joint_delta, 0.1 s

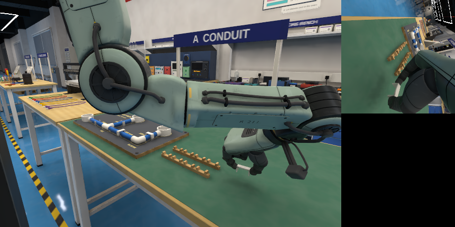R joints 25 5 82 45 -105 -150, 469 -9 47, 41 28 -87, -51 86 4, 17, tips 19 30 148, 20 79 150, 8 53 82, -13 48 73. Torso joints 796. Camera 90 -350 337, 40 87 -27, 91 -42 -1

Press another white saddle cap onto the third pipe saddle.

R478494578520467571485t501519495i502482495m500500497r500500498
